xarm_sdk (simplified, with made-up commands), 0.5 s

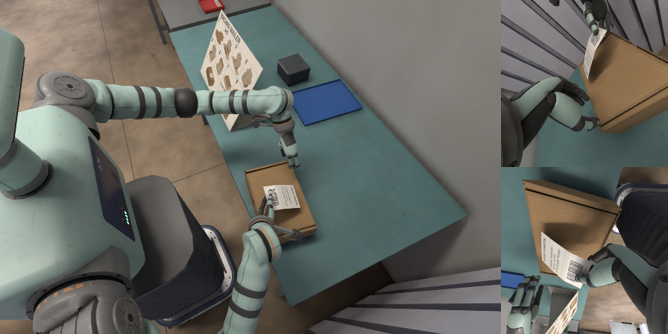R 410 -79 934, 65 75 -14, -27 6 -96, 0, tips 13 36 104, 18 44 105, 3 44 105. L 535 22 910, 7 -1 -100, 3 100 -1, 36, tips 13 -15 104, 17 -63 105, 3 -63 105. Base. Camera 256 -302 1589, 20 46 -87, 89 -45 -3
right.set_servo_cartesian([410.2, -78.6, 934.5, -98.1, 13.7, -42.7])
right.set_gripper_position(0)
right.move_thumb(12.8, 36.2, 104.1)
right.move_index(17.7, 44.2, 105.2)
right.move_middle(3.2, 44.2, 105.1)
left.set_servo_cartesian([534.6, 22.1, 910.3, -179.7, 4.1, 178.2])
left.set_gripper_position(375)
left.move_thumb(12.8, -15.0, 104.4)
left.move_index(17.4, -63.0, 105.3)
left.move_middle(3.1, -63.2, 105.4)
base.move(0.0, 0.0, 0.0)

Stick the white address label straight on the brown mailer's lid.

right.set_servo_cartesian([416.9, -77.8, 916.7, -102.6, 12.3, -42.9])
right.move_thumb(13.7, 50.1, 98.2)
right.move_index(16.8, 34.2, 101.0)
right.move_middle(3.6, 40.2, 102.8)
left.set_servo_cartesian([522.1, -11.9, 907.6, -179.6, 4.2, 178.4])
left.move_thumb(12.1, -15.2, 104.6)
left.move_index(17.4, -63.2, 105.3)
